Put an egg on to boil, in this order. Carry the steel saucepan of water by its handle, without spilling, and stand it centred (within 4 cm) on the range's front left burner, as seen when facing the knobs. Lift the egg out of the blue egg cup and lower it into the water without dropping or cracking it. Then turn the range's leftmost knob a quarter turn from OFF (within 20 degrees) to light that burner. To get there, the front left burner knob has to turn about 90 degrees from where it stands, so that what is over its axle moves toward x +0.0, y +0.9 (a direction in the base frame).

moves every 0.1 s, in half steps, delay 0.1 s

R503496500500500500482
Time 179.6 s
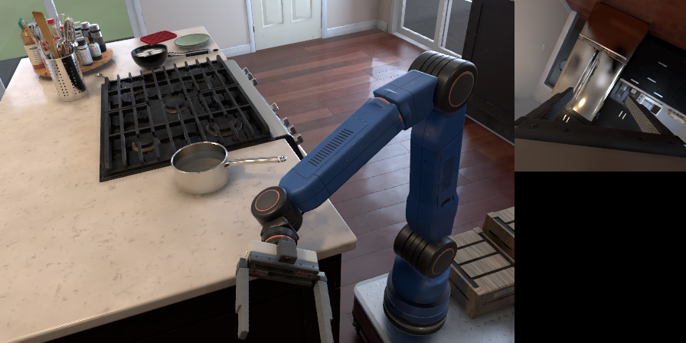C536 R489652344500506400593537502128

R503490503503500503500
R501482507505498506500
R501462516509496513500
R502442526515492522500
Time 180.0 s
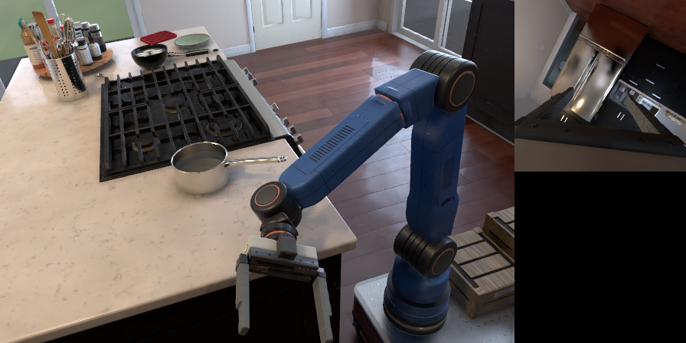C536 R489650345501509400592539504112

R502424541523490531500
R499418555528488537500
R497428573532486538500
R496448590535486538500
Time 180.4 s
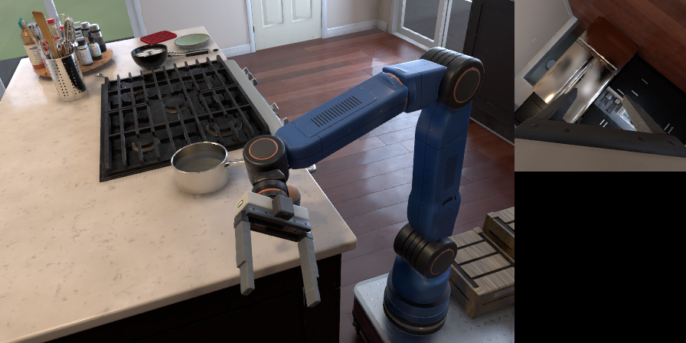C536 R489635355504526404580557519110

R494472609537488540500
R493492623538490538500
R492504630538490536500
R491506633540490534500
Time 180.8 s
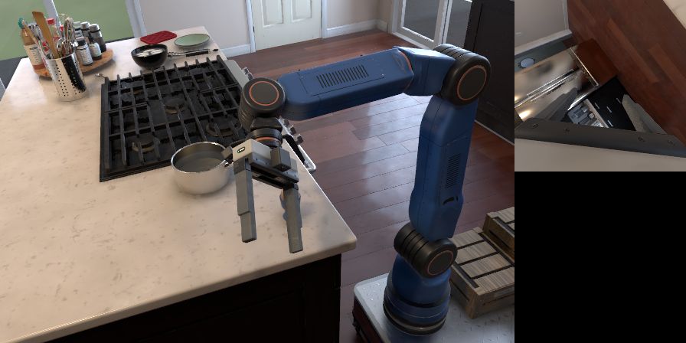C536 R487631378501552414560568542110

R490510634544492533500
R491508636545492532500
R490506637545494532500
R488508638547496530500
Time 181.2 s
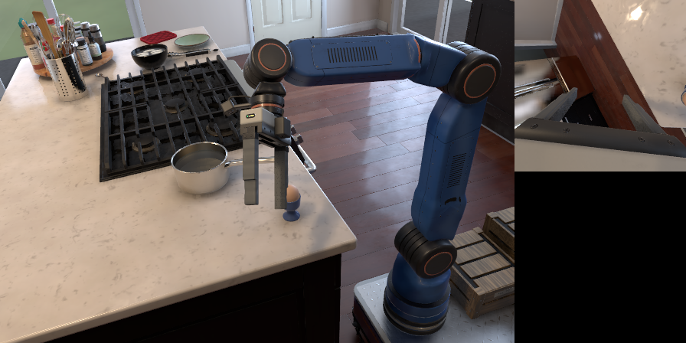C536 R485633407491574433541564565110

R490506637548498529500
R490506637550498525500
R488508638551500523500
R488512638551502523500
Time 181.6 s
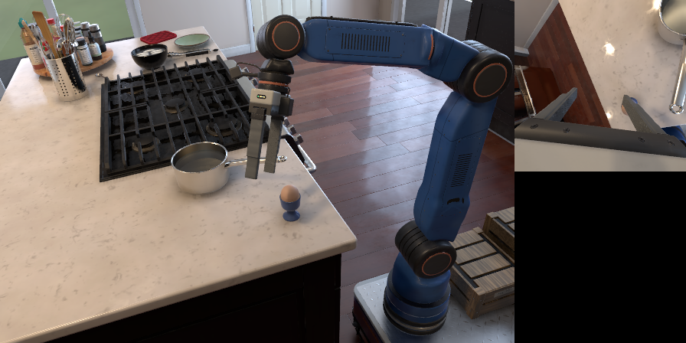C536 R482635436475588460529546584110

R489520635551504521500
R490528634552506518500
R492532621547506516500
R494530603543506515500
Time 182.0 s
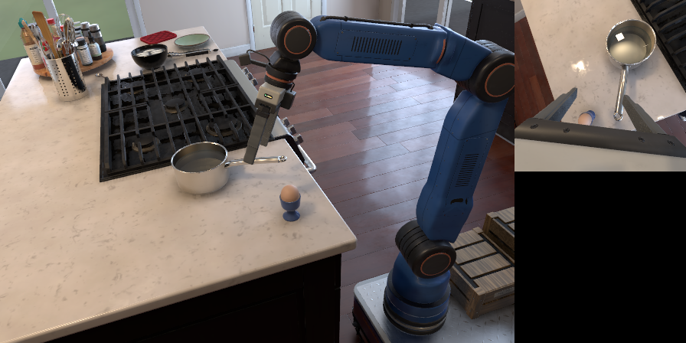C536 R479639464462592493527518595110

R495524575532504511500
R498516548522504507500
R500508524
R501502507
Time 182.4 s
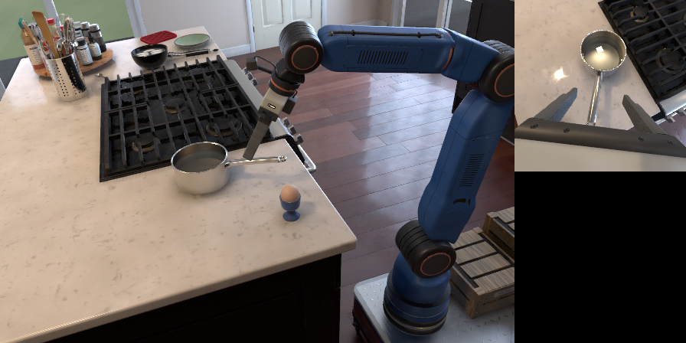C536 R478644479455589513529501596110

R503498500503500500500
hold
hold
R501498499
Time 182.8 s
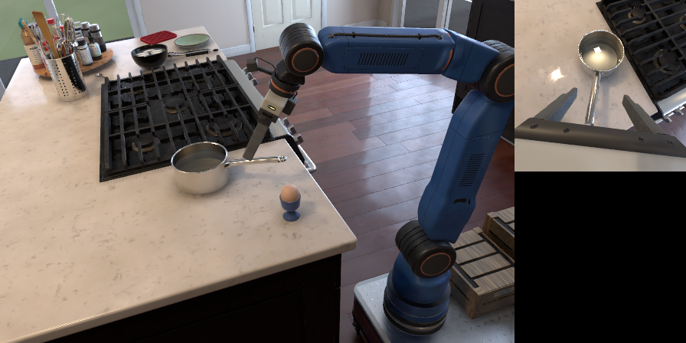C536 R478644479455588514529500596110

hold
hold
R503496497
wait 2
R501496499499500501460
R496504498499500501460
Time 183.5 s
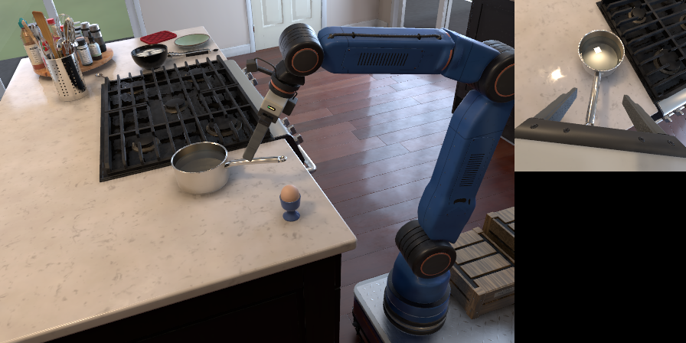C536 R478644479455588514529500596110

R487518501500500500460
R473538500
R460554501500502500460
R452562501501502501476
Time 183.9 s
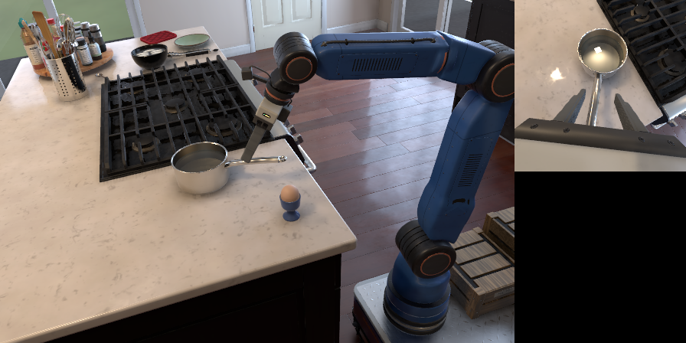C536 R473650479455588514530500596070

R452562501501502501500
R459554502
R466546504
R473536506
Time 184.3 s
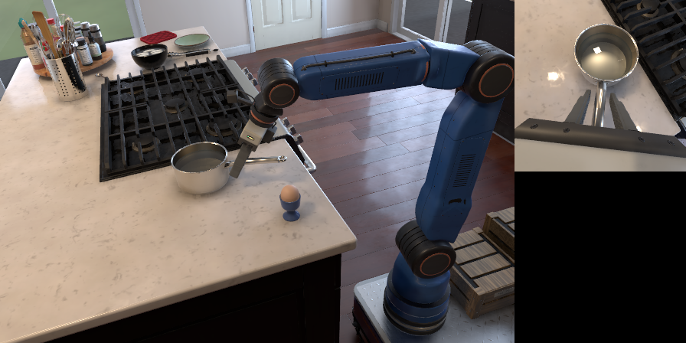C536 R463663480455588515531500595046

R481526506
R487516504
R493510501
hold
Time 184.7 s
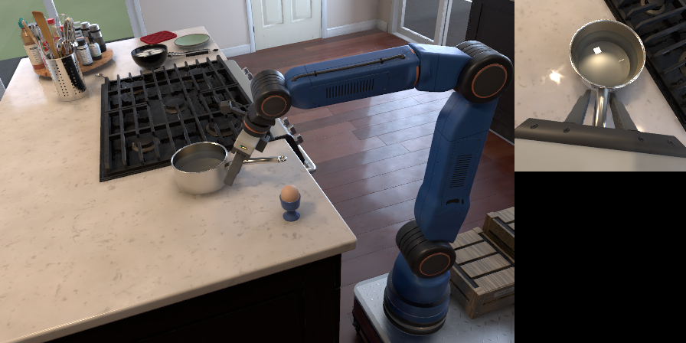C536 R459669481455588515531500595046

hold
hold
R501496499500500500460
R501496499500500500460
R503496500500500500460
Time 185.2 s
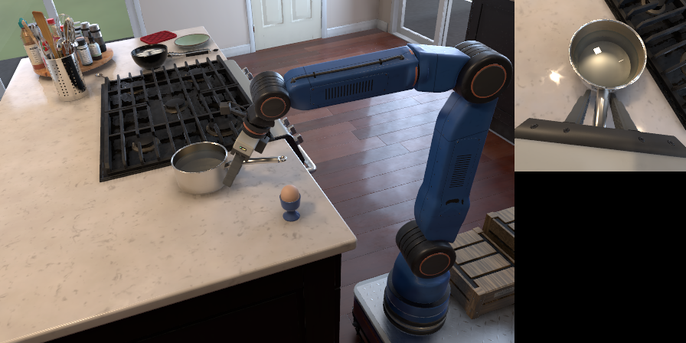C536 R459670481455588515531500595046

R503496500
R503496500500500500460
hold
hold
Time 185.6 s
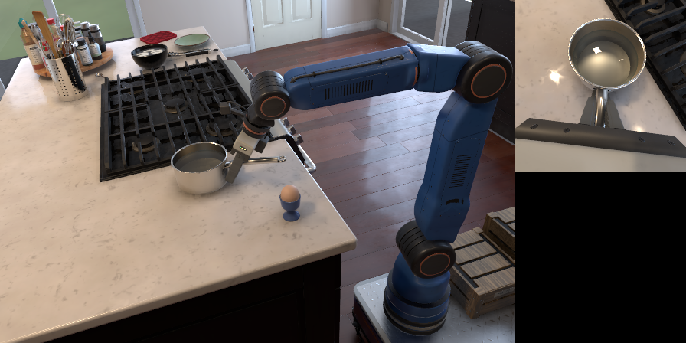C536 R459670481455588515531500595016

hold
hold
hold
R500492497
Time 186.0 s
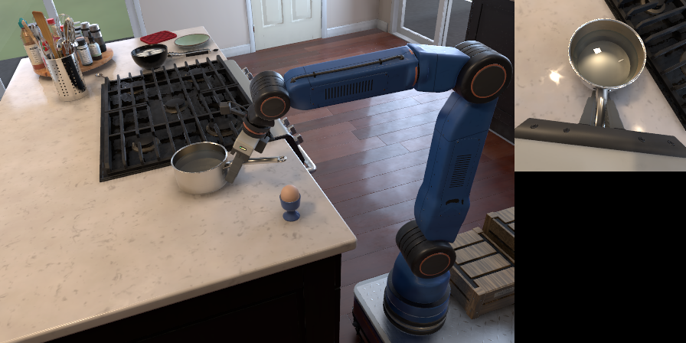C536 R459670481456588515531500595016

R501486499
R501476499
R501464499
R500456500
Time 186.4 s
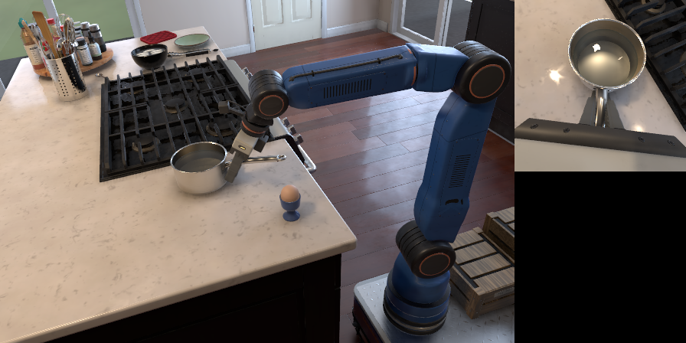C536 R459669481457589514531500595016

R500454500
R504454499
R504464499
hold
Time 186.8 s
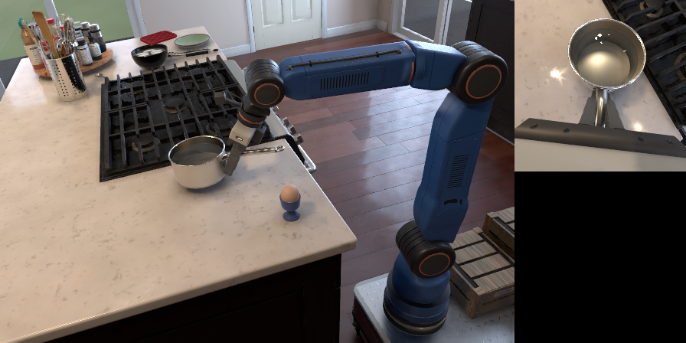C536 R459663481459590514531500595016

hold
hold
R501486499
hold
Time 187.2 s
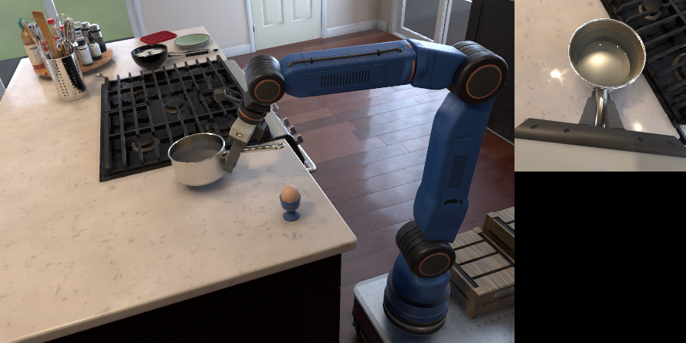C536 R459661481458590514531500595016

hold
R503486500
R503484500
R503484500504500510500
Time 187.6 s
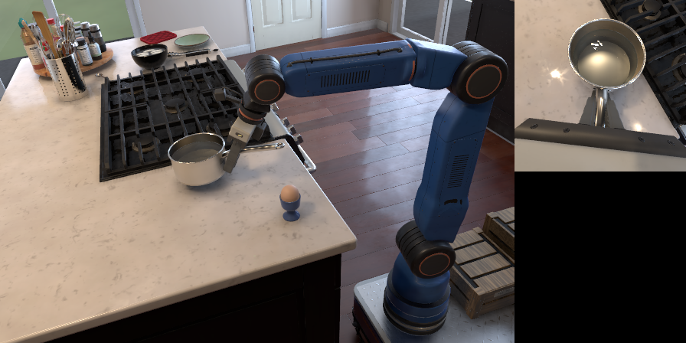C536 R459661481458590514531500595016

R501486499
hold
hold
hold
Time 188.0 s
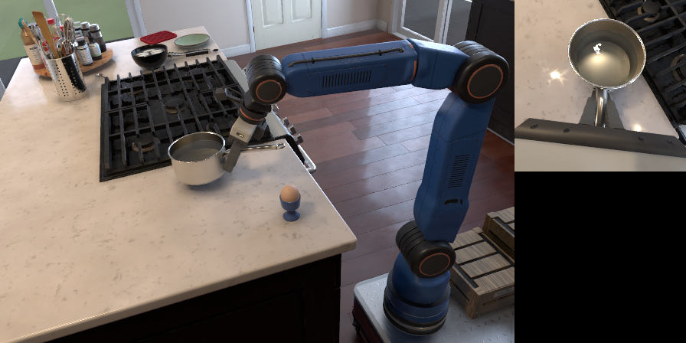C536 R459661481457589514531500595016

R503488500502502509500
R503488500502502511500
hold
R503486497
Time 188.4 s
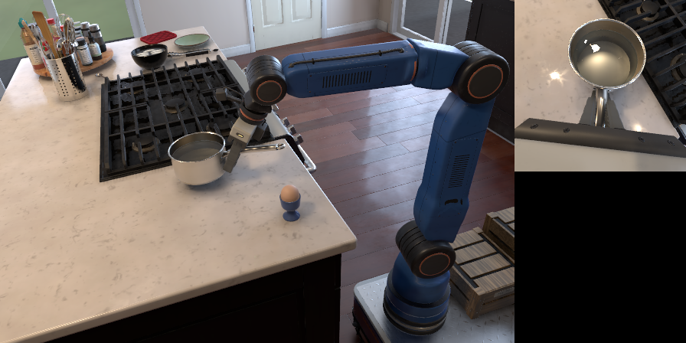C536 R459661481457589514532500595016

hold
hold
R503482500
R503476503
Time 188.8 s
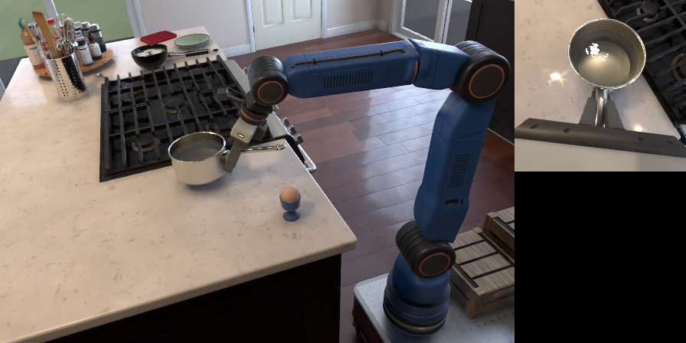C536 R459661481456589514531500595016

R504468504
R503462506
R502454511504504510500
R502452520504508510500
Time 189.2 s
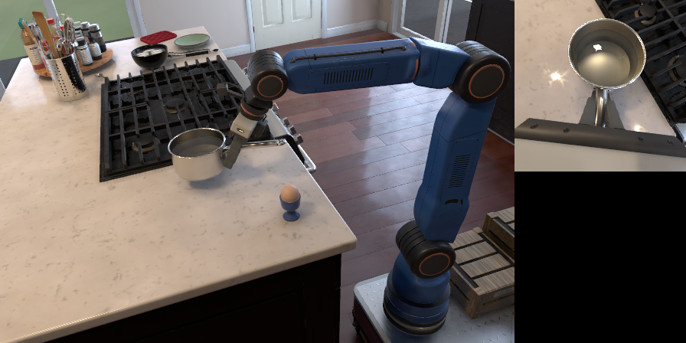C536 R459657482456589514531500595016

R504456529502514509500
R503462536501516507500
R502470544504522507500
R501476551504524507500
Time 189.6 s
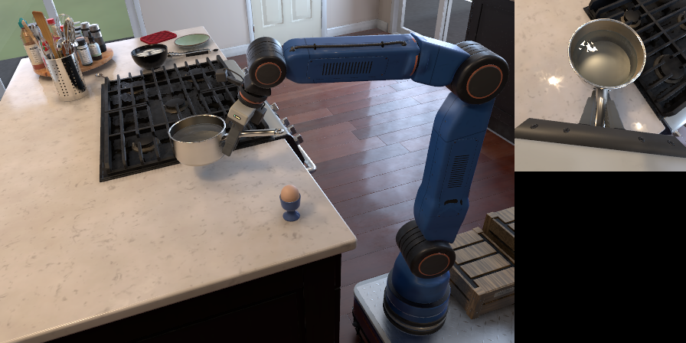C536 R460651487457589518540501592016

R502484555504526507500
R502486558502526509500
R502486561504526507500
R502486561504526507500
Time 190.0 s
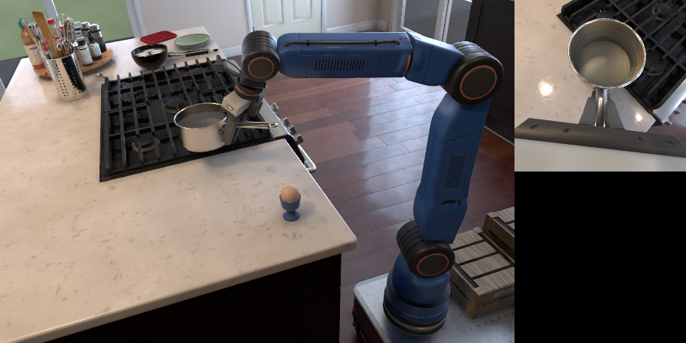C536 R460649499462589526557501582016

R499488561504528507500
R499488561505528506500
R497488562505526506500
R496488561505526506500
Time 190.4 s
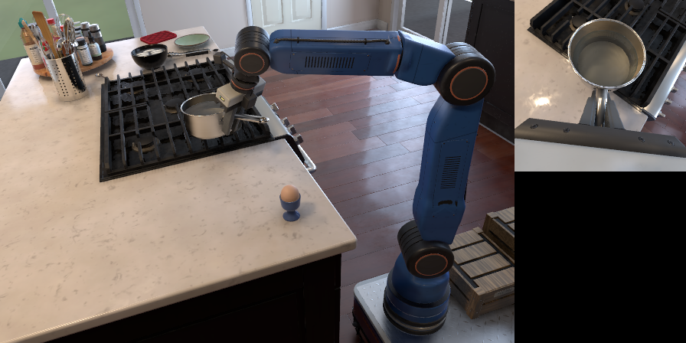C536 R459649512468589533573501568016

R496488558505526506500
R495490556507526505500
R495488554508524506500
R495492551507524505500
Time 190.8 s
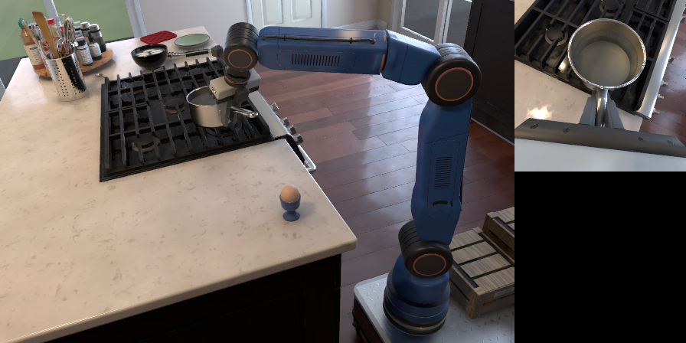C536 R458649524475589538585502552016

R497496547507520505500
R498506542507516505500
R501510534507510505500
R505512526
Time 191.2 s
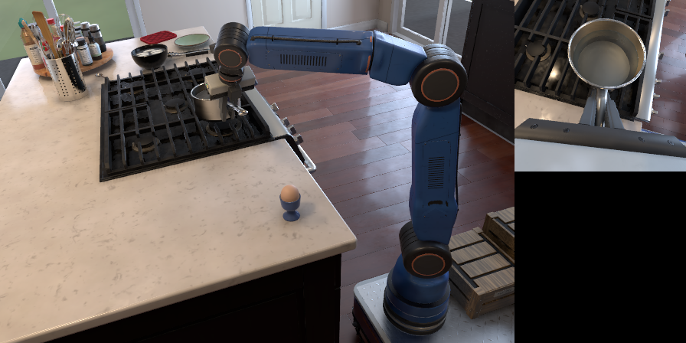C536 R457651535480589541592502539016

R505514517508502503500
R504512510
R503506506
R504502502
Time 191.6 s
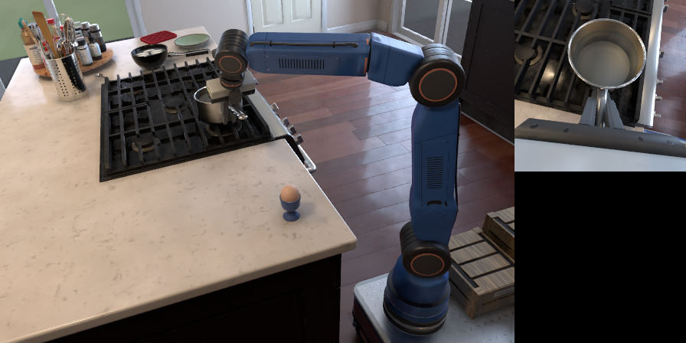C536 R457657539481589542593503536016

R504496499
R503492497508500500500
hold
R501490499
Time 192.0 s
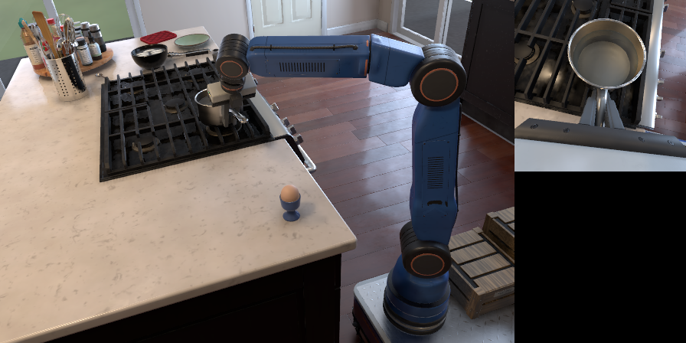C536 R457659539482588543593502536016

hold
hold
hold
R501496501501500499530
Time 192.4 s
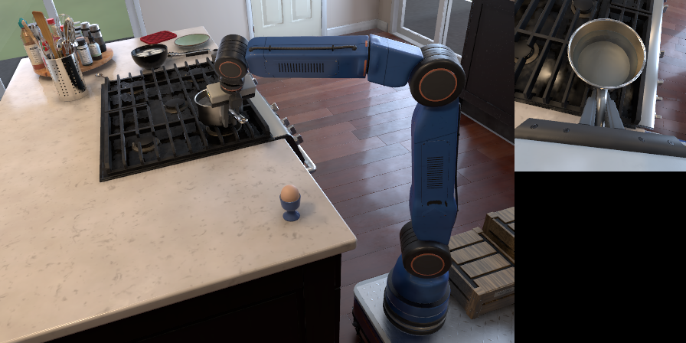C536 R457659539482588543593501537016

hold
hold
hold
hold
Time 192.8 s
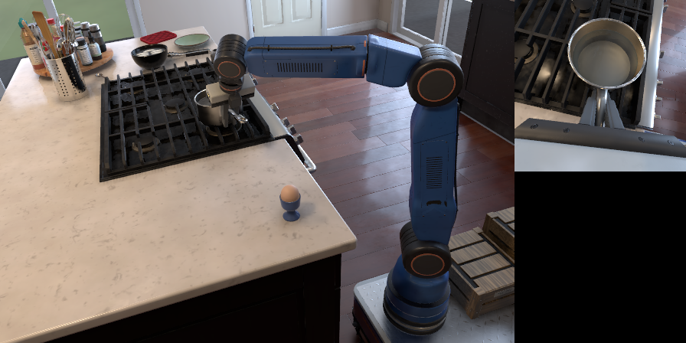C536 R457659539483589543593500537024

hold
hold
hold
hold
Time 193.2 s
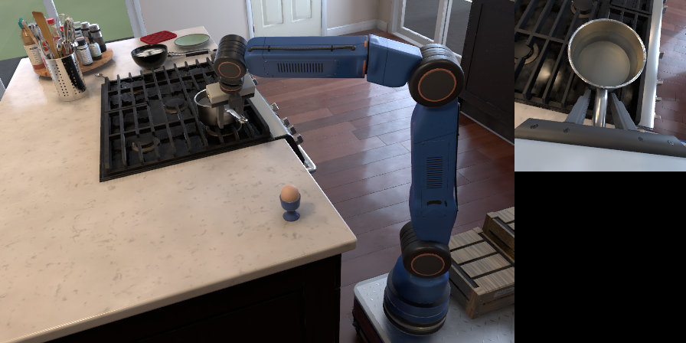C536 R457659539483588544593500537046

hold
hold
hold
hold
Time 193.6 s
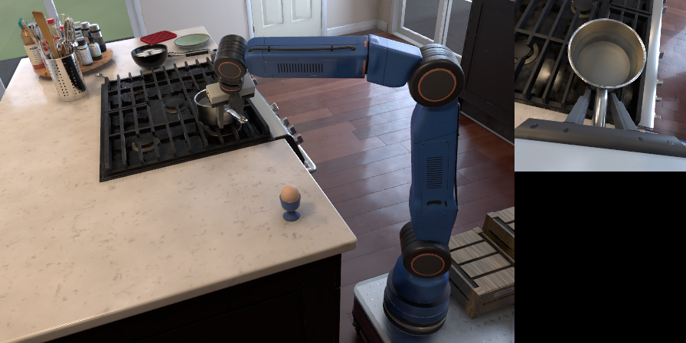C536 R457659539483588544593500537046

R503494497
R505488493
R506480489
R509464481
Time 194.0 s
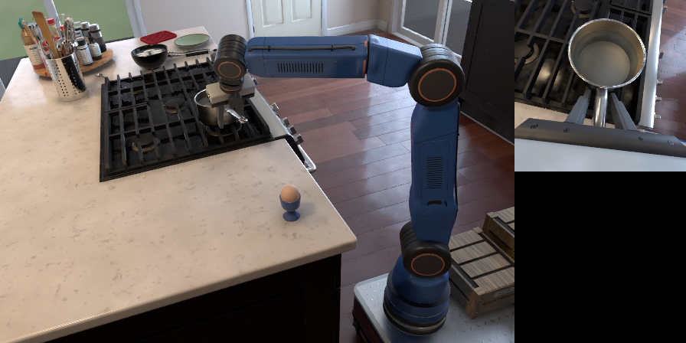C536 R457658539483588544593500537046

R514448471
R517432460500498500500
R519424453499492499500
R524424446499486499500
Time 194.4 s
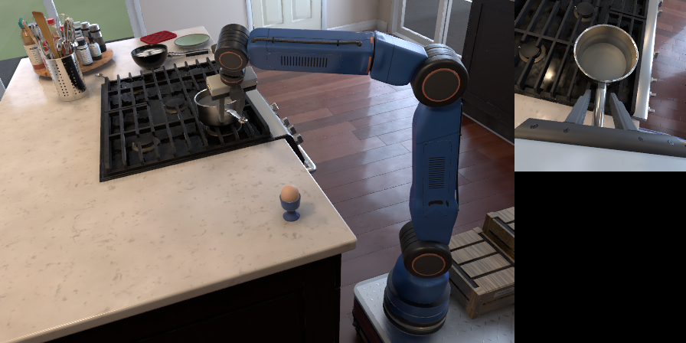C536 R459649533482588544593500537046

R528428439499478499524
R534436425497466497500
R543446414494458497500
R554458402494450497500
